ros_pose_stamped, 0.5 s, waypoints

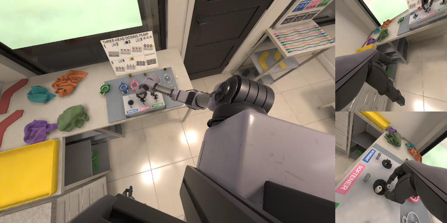R 511 -368 890, 4 4 -100, 91 41 5, 10, tips 15 29 124, 22 64 126, 5 44 69, -12 41 61, -27 38 55. L 250 240 1022, 0 0 -100, -94 34 0, 96, tips 15 12 123, 26 -105 124, 5 -106 125, -16 -106 122, -40 -102 103. Base. Camera 177 -49 1732, 10 -30 -95, -94 -33 0
right_pose: {position: {x: 0.5114, y: -0.3679, z: 0.8898}, orientation: {x: 0.542, y: 0.840, z: 0.025, w: 0.007}}
right_gripper: {position: 0.0104}
right_thumb: {thumb_x: 0.0148, thumb_y: 0.0285, thumb_z: 0.1241}
right_index: {index_x: 0.0220, index_y: 0.0642, index_z: 0.1259}
right_middle: {middle_x: 0.0050, middle_y: 0.0436, middle_z: 0.0689}
right_ring: {ring_x: -0.0115, ring_y: 0.0410, ring_z: 0.0607}
right_little: {little_x: -0.0272, little_y: 0.0380, little_z: 0.0551}
left_pose: {position: {x: 0.2497, y: 0.2400, z: 1.0223}, orientation: {x: -0.574, y: 0.819, z: 0.002, w: 0.000}}
left_gripper: {position: 0.0960}
left_thumb: {thumb_x: 0.0150, thumb_y: 0.0120, thumb_z: 0.1231}
left_index: {index_x: 0.0259, index_y: -0.1054, index_z: 0.1244}
left_middle: {middle_x: 0.0050, middle_y: -0.1062, middle_z: 0.1253}
left_ring: {ring_x: -0.0161, ring_y: -0.1063, ring_z: 0.1217}
left_little: {little_x: -0.0397, little_y: -0.1020, little_z: 0.1032}
base: {forward: 0.0000, left: 0.0000, turn_left: 0.000}

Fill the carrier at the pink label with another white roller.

right_pose: {position: {x: 0.4933, y: -0.3847, z: 0.9220}, orientation: {x: 0.542, y: 0.840, z: 0.025, w: 0.007}}
right_gripper: {position: 0.0125}
right_thumb: {thumb_x: 0.0148, thumb_y: 0.0267, thumb_z: 0.1241}
right_index: {index_x: 0.0220, index_y: 0.0657, index_z: 0.1249}
right_middle: {middle_x: 0.0050, middle_y: 0.0433, middle_z: 0.0745}
right_ring: {ring_x: -0.0115, ring_y: 0.0400, ring_z: 0.0657}
right_little: {little_x: -0.0272, little_y: 0.0380, little_z: 0.0591}
